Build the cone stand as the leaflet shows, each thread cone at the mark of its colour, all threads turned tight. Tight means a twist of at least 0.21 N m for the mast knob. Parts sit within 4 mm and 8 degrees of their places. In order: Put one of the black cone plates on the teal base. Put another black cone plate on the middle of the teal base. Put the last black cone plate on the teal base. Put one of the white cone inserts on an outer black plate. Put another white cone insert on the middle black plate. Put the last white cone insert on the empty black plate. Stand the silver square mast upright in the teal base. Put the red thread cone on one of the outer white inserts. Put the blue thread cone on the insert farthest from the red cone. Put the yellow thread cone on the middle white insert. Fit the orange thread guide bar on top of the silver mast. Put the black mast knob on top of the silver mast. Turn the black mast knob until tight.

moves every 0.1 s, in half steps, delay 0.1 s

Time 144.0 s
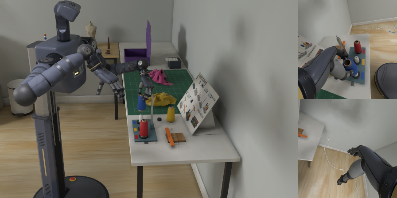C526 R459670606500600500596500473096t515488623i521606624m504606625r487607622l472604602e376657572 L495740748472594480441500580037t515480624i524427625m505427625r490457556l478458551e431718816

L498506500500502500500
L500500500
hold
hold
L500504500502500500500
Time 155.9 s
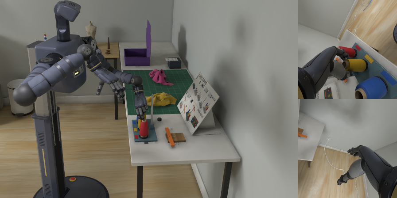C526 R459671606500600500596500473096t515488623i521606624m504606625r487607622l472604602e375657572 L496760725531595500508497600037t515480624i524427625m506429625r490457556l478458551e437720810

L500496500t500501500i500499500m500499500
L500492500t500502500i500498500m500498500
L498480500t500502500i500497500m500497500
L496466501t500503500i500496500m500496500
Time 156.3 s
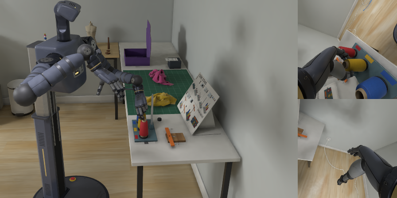C526 R459671606500600500596500473096t515488623i521606624m504606625r487607622l472604602e375657572 L496759725531595500508497600042t515483624i524425626m506427626r490457556l478458551e437720810

L491446502t500507500i500492500m500491500r500502504l500502504
L487428501i500494500r500501503l500501503
L485410500t500503500r500502506l501502505
L485400500l501500503e533480500
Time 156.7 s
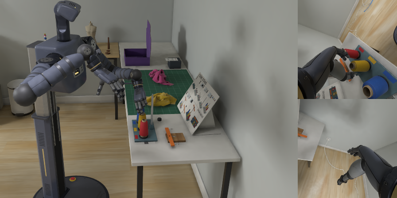C526 R459671606500600500596500473096t515488623i521606624m504606625r487607622l472604602e375657572 L494747725531595500508497600055t515489624i524418626m506419626r490459558l478460554e440717812

L486396498l500500503e539480493
L486394498500498500500m501500500r500500502l500500502e546476489
L490394498502490500500t500499500r500500502
L497400495504480499500r500500502l500500502
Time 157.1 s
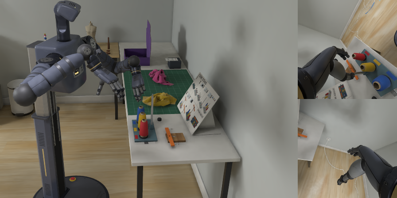C526 R459671606500600500596500473096t515488623i521606624m504606625r487607622l472604602e375657572 L491724725532595500507497600057t515489624i524418626m506417626r490460563l478460557e448712811

L512420493506466493500r500500502
L527446490508454492500l501500501
L536472489509448490500
L543492486509446490500
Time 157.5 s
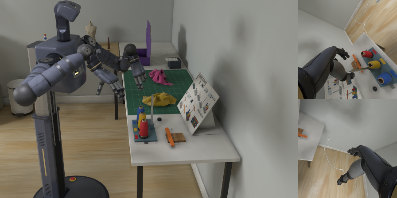C526 R459671606500600500596500473096t515488623i521606624m504606625r487607622l472604602e375657572 L494706724533593513482493598056t515489624i524418626m507418626r490460565l478460559e462707803

L553502487511446490500
L564504485511448490500e541476453
L583504482509452490500e541472453
L598504482509454490500e537478443
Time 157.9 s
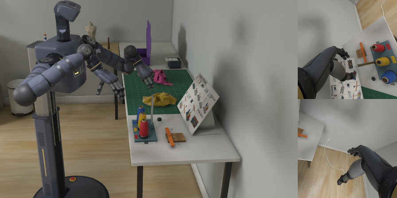C526 R459671606500600500596500473096t515488623i521606624m504606625r487607622l472604602e375657572 L505706722531589533444489582056t515489624i524418626m507418626r490460566l479460559e471704791

L594506481509452490500
L583508482509450490500
L568518484509450488500
L555534487509450488500
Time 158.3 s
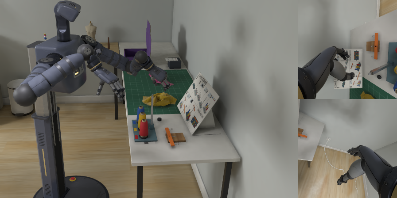C526 R460671606500600500596500473096t515488623i521606624m504606625r487607622l472604602e375657572 L525706719521585549417489555056t515489624i524418626m507418626r490460566l479460559e478699777

L539566491509456490500
L528594495506462491500
L519610499506468493500
L513612499505474495500
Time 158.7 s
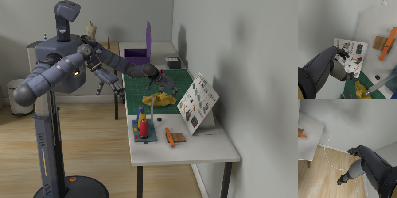C526 R459671606500600500596500473096t515488623i521606624m504606625r487607622l472604602e375657572 L534719717508580559403494522056t515489624i524418626m507418626r490460566l479460559e478702765

L507610498503478497500e480530474
L504608499503480497500
L504608501503482495500
L502606499503484497500
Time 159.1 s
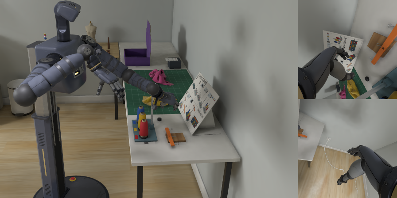C526 R459671606500600500596500473096t515488623i521606624m504606625r487607622l472604602e375657572 L536746717498578563400497501056t515489624i524418626m507418626r490460566l479460559e472710756

L502598500501486496500
L502584500501488496500
L500568500500490498500
L500550500500492498500
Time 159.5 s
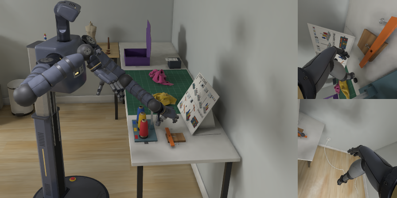C526 R459671606500600500596500473096t515488623i521606624m504606625r487607622l472604602e376657572 L537765717494577564400499491056t515489624i524418626m507418626r490460566l479460559e469713749

L500528502
hold
hold
hold
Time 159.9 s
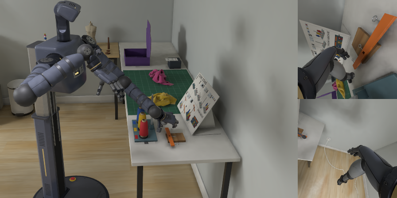C526 R459671606500600500596500473096t515488623i521606624m504606625r487607622l472604602e376657572 L536772717492577564401500488056t515489624i524418626m507418626r490460566l479460559e467713745

hold
Lt500503500i499497500m499505498
Lt500510501i497489501m498519489
L500500500t500517500i494482500m499532472
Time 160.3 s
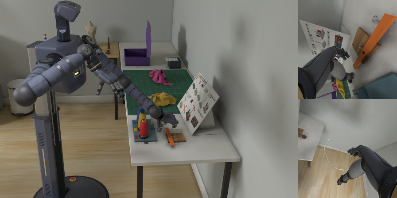C526 R459671606500600500596500473096t515488623i521606624m504606625r487607622l472604602e375657572 L536772717492577564401500488057t515490625i523415626m506421624r490460566l479460559e467713745

Lt500519499i493482498m500531461
Lt500513498m503517464
Li497496498
Lm500501491
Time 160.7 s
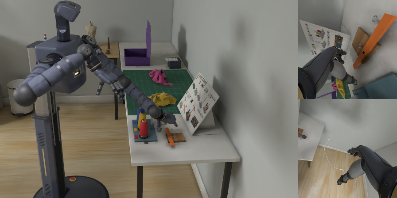C526 R459671606500600500596500473096t515488623i521606624m504606625r487607622l472604602e375657572 L536772717492577564401500488070t515511623i516395624m506456580r490460566l479460559e467713745

Lm500500497
Lt500497501i500504501
L500502500t500489501i500511500
Lt500489501
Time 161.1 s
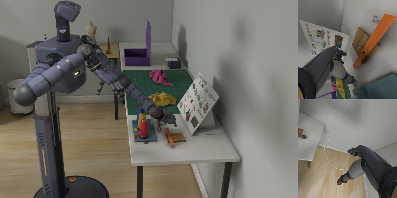C526 R459671606500600500596500473096t515488623i521606624m504606625r487607622l472604602e375657572 L536772717492577564401500488066t515510624i515402626m506456575r490460566l479460559e467713745

L500502500t500488500i500507499
L500504498t500489500i500509500
Lt500488500i500512500
L500502500t500488500i500510500
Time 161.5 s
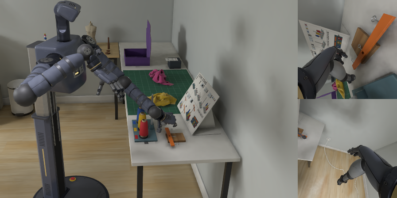C526 R459671606500600500596500473096t515488623i521606624m504606625r487607622l472604602e375657572 L537773716492577564401500488043t515494624i515415626m506456575r490460566l479460559e467713744

L500504500t500490500i500511500
Lt500490500i500505500
L500502500t500491500i500506500
L500504500t500498500i500507499m500500499
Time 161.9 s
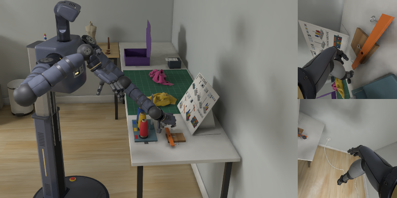C526 R459671606500600500596500473096t515488623i521606624m504606625r487607622l472604602e375657572 L537773716492577564401500488024t515481625i515427626m506456575r490460566l479460559e467713744

L500504500t501488497i502519496m500500497r500500498l500500498
Lt500497499i500504499m499500500r500500501l500501500
L502502500t500500501i499495501m500500501
L502506500t500504501l500500501
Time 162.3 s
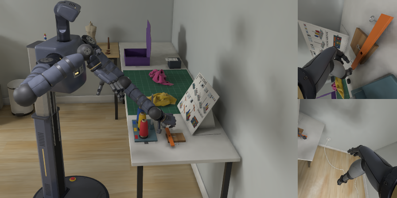C526 R459671606500600500596500473096t515488623i521606624m504606625r487607622l472604602e375657572 L537774716492577564401500488011t515473623i516438624m506456573r490460565l479461559e467713743

L500520500
L500534500
L500532500i500499500
L500522500e503492482
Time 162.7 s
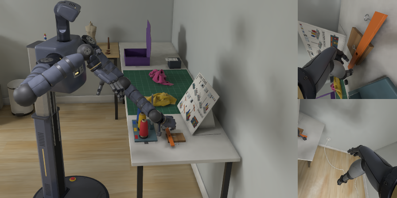C526 R459671606500600500596500473096t515488623i521606624m504606625r487607622l472604602e375657572 L537779716492577564401500488017t515476624i515431625m506456574r490460566l479461559e466713740

L500512500
hold
hold
hold
Lt500497500i500504500
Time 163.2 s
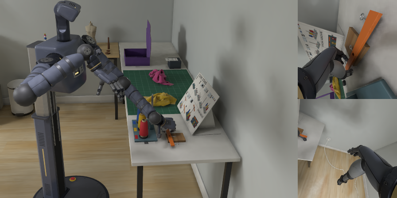C526 R459671606500600500596500473096t515488623i521606624m504606625r487607622l472604602e375657572 L537781716492577564401500488018t515476624i515430625m506456574r490460566l479461560e466712738

Lt500496500i500505500
Li500505500
Lt500497500i500505500
Lt500497500i500505500
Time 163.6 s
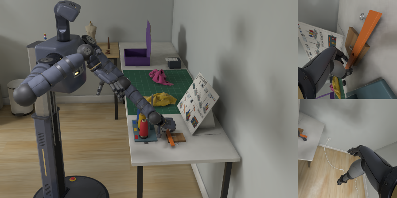C526 R459671606500600500596500473096t515488623i521606624m504606625r487607622l472604602e375657572 L537781716492577564401500488012t515472624i515435626m506456574r490460566l479461560e466712738

Lt500497500i501506500
Lt500493498i501509497r500500499
Lt502475491i504526489m500500497r500500497l500500498
Lt505459480i508538477
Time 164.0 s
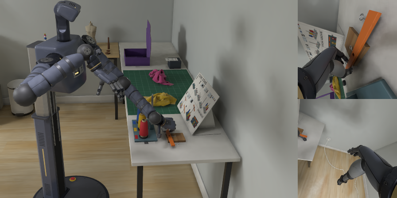C526 R459671606500600500596500473096t515488623i521606624m504606625r487607622l472604602e375657572 L537781716492577564401500488009t515471624i516439626m506456574r490460566l479461559e466712738

Lt506456476i506541473m500500497r500500497l501500497
Lt511457476i503542472m500500497r500500497
Lt514457476i507541473m500500497l501499498
Lt515457476m500500497r500500497l500500498
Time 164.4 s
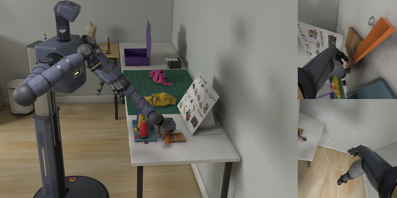C526 R459671606500600500596500473096t515488623i521606624m504606625r487607622l472604602e375657572 L537781716492577564401500488005t509468623i517439625m506456569r491460562l479461556e466712738

Lt515458477i509543473m500500497l500500498
Lm500500497r499500497l500500498
L500498500
L500484500m500500497r500499498l500499498
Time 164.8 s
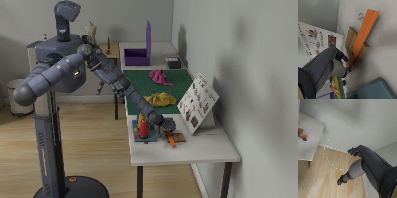C526 R459671606500600500596500473096t515488623i521606624m504606625r487607622l472604602e375657572 L537781716492577564401500488006t518468623i515438625m507456566r490460559l479460553e466712738

L500466500
L500442500t502460477m500499498
L502418500t500461478i511545472r499499499l500499499
L502402500
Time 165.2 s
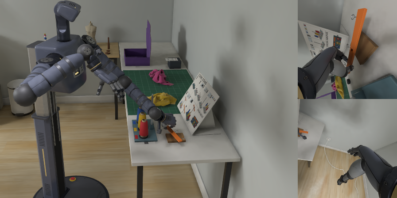C526 R459671606500600500596500473096t515488623i521606624m504606625r487607622l472604602e375657572 L537772716493577564401500488005t523466623i515437625m507455563r490459557l479459552e468712743

L500396500502504500500
L498394501504518501500t498462478r500498499e526478550
L498398501506532500500e525478562
L497418503506544500500t498462479i510546471e518484567
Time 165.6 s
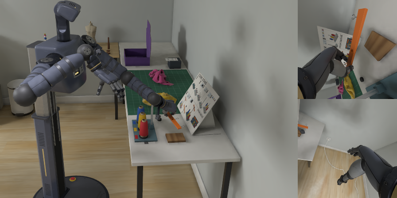C526 R459671606500600500596500473096t515488623i521606624m504606625r487607622l472604602e375657572 L537748716499576565400500498005t521466623i515437625m507455563r490457556l478458551e473709753

L497438505506552500500e511486571
L497456505508554500500e506486574
L495466505509554498500i511548470e504486571
L497472505509554498500e500484572
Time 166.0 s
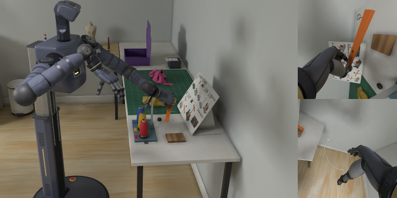C526 R459671606500600500596500473096t515488623i521606624m504606625r487607622l472604602e375657572 L537736717526572565407500537005t517465623i515436625m507455563r490457556l478458551e476706769

L497478505506554500500e496480573
L494478507506554500500
L492478506506554500500
L492474506506554501500
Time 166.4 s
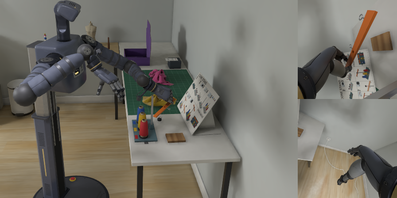C526 R459671606500600500596500473096t515488623i521606624m504606625r487607622l472604602e375657572 L537730718552567553430498571005t516465623i515435625m507455563r490457556l478458551e475701785

L490472506506554501500
L487470503506554501500
L485468502505554503500
L483464504505554505500t503464480i511549469
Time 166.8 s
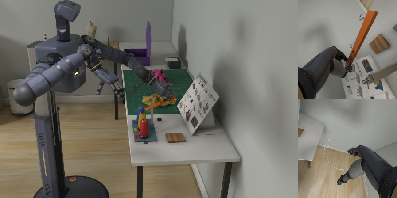C526 R459671606500600500596500473096t515488623i521606624m504606625r487607622l472604602e375657572 L535724718569565531465493593005t516465623i515435626m507455563r490457556l478458551e472694800

L479460501505554505500
L475458500507554506500
L472456497507554506500
L470454496504554507500
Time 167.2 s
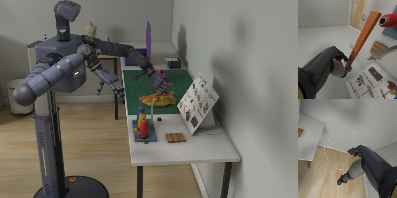C526 R459671606500600500596500473096t515488623i521606624m504606625r487607622l472604602e375657572 L530715717574567504506487599005t514465622i515435626m507455563r490457556l478458551e470682811

L470454496504554507500
L470452496505554505500
L468452496505556505500
L470452496503556503500
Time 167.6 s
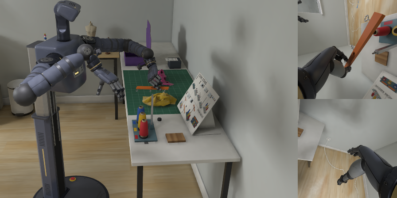C526 R459671606500600500596500473096t515488623i521606624m504606625r487607622l472604602e375657572 L522705715568570477546484587005t513465622i515435626m507455563r490457556l478458551e469673816

L470452494500556500500
L474458497499556498500
L477470500497556497500e512500486
L482500499497556497500e513510483
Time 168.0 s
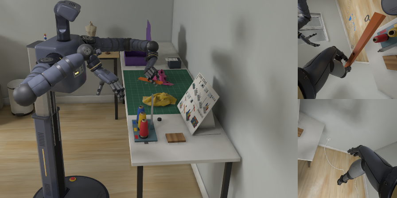C526 R459671606500600500596500473096t515488623i521606624m504606625r487607622l472604602e375657572 L515696714554569451578483561004t512465622i515435626m507455563r490457556l478458551e470671815

L488532499499554496500t508464481e517520473
L494564500501552496500e516528471
L498580500502546499500
L500570500502534499500
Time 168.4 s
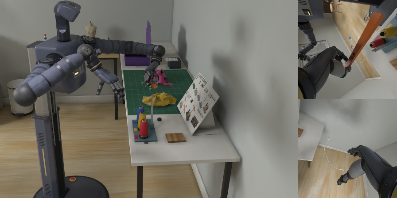C526 R459671606500600500596500473096t515488623i521606624m504606625r487607622l472604602e375657572 L512705713531567433595481525005t513465623i515435626m507455563r490457556l478458551e473675810

L500548500502522499500
L500524500
hold
hold
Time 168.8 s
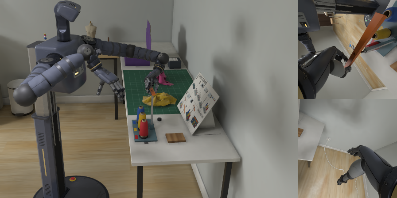C526 R460671606500600500596500473096t515488623i521606624m504606625r487607622l472604602e375657572 L512714713522568430597480512005t513465623i515435626m507455563r490457556l478458551e475680805

hold
L502502500499502504500
L504508501498502508500
L504510501498502510500t508464480
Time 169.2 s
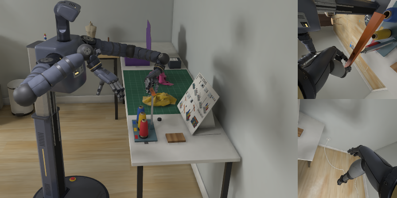C526 R459671606500600500596500473096t515488623i521606624m504606625r487607622l472604602e375657572 L512714713520568429598482511005t513465623i515435626m507455563r490457556l478458551e475680805

L502510500498502510500
L502510500500504508500
L502512500500502506500
L500514500
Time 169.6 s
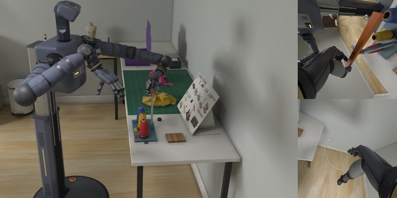C526 R459671606500600500596500473096t515488623i521606624m504606625r487607622l472604602e375657572 L513717713514568428599490509005t514465623i515435625m507455563r490457556l478458551e476682802

L498514501
L495510505
L492508508
L491506510
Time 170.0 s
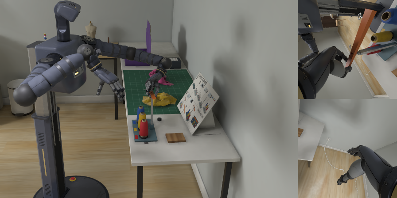C526 R459671606500600500596500473096t515488623i521606624m504606625r487607622l472604602e375657572 L512719713514569428599490509005t515465623i515435625m507455563r490457556l478458551e476683802

L492506508
L495508503501500502500
L500510500503500505500
L503510497506500508500
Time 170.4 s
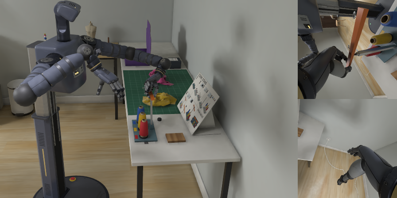C526 R459671606500600500596500473096t515488623i521606624m504606625r487607622l472604602e375657572 L510721715513569429599491509005t514465623i515435625m507455563r490457556l478458551e475684804

L505508495509500513500e514494479
L505508495511500513500e517492475
L505508497511500513500t508464481
L503510495511500513500
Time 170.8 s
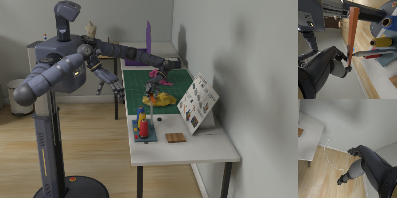C526 R459671606500600500596500473096t515488623i521606624m504606625r487607622l472604602e375657572 L511723714507575434600499509005t515465623i515435625m507455563r490457556l478458551e477683800

L505510495511500513500
L505508495510500511500
L505506495506500508500
L508504494505500505500t502463481
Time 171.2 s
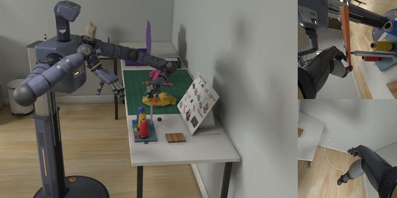C526 R459671606500600500596500473096t515488623i521606624m504606625r487607622l472604602e375657572 L512725713499580440599507509005t520466623i515436625m507455563r490457556l478458551e480683794

L508502494503500505500
hold
L500500498
L500500500t500464480
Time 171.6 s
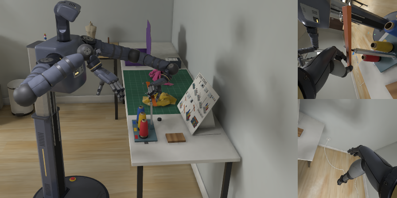C526 R459671606500600500596500473096t515488623i521606624m504606625r487607622l472604602e375657572 L513726712497581442599510509005t520466623i515436625m507455563r490457556l478458551e482683790

hold
hold
L500496500494502499500
L500494502488502497500
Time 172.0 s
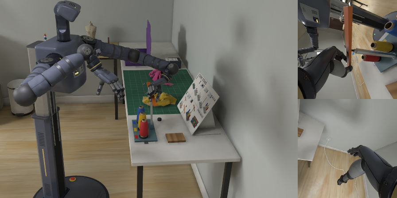C526 R459671606500600500596500473096t515488623i521606624m504606625r487607622l472604602e375657572 L513726712497581441599510509005t518465623i515436625m507455563r490457556l478458551e482683790

L497492503486502497500
L497490503484504498500
L498488501482504497500
L498490501481504495500
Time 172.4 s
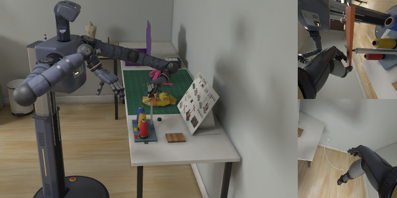C526 R459671606500600500596500473096t515488623i521606624m504606625r487607622l472604602e375657572 L513723712497574432599509506005t518465623i515436625m507455563r490457556l478458551e480685792

L498490501481504495500t501464481i511549468
L496492501484502498500
L496496501488502499500
L498504500
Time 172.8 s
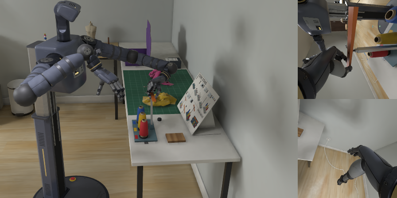C526 R459671606500600500596500473096t515488623i521606624m504606625r487607622l472604602e375657572 L512721712497564423600506502005t516465623i515435625m507455563r490457556l478458551e478687795

L499508498
L500510498501500502500e503498495
L502512499504500507500e507496487
L503510497508500510500
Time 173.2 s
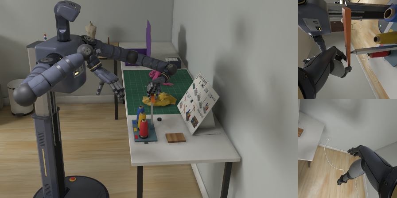C526 R459671606500600500596500473096t515488623i521606624m504606625r487607622l472604602e375657572 L512723712496564423600508502005t514465623i515436625m507455563r490457556l478458551e478687795

L503512497511500513500
L503512497511500513500
L505512495511500513500
L505512497511500513500
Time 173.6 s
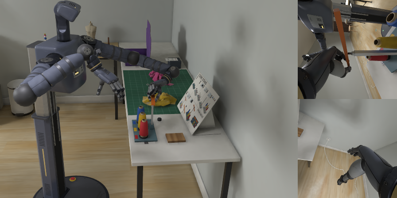C526 R459671606500600500596500473096t515488623i521606624m504606625r487607622l472604602e375657572 L513726711489570429598519503005t513465623i515436625m507455563r490457556l478458551e481687788

L505510497511500513500
L505508495508500510500
L506506493505500505500t508464481
L508502494503500503500
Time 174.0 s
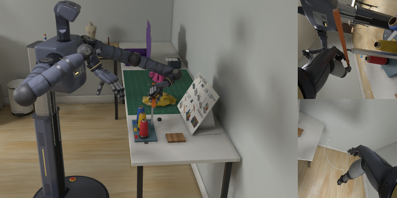C526 R459671606500600500596500473096t515488623i521606624m504606625r487607622l472604602e375657572 L514728711483573434596526504005t513465623i516436625m507455563r490457556l478458551e482687783

L505500495501500502500
hold
hold
hold
L500490502
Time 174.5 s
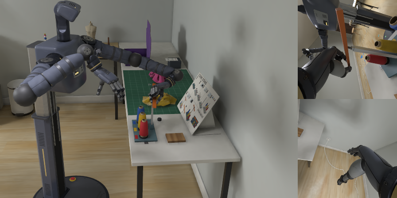C526 R459671606500600500596500473096t515488623i521606624m504606625r487607622l472604602e375657572 L514728710482573435596527505005t514465623i516436625m507455563r490457556l478458551e483687780

L500478500
L500474500499500498500
L500478502495500495500
L499484506491498494500
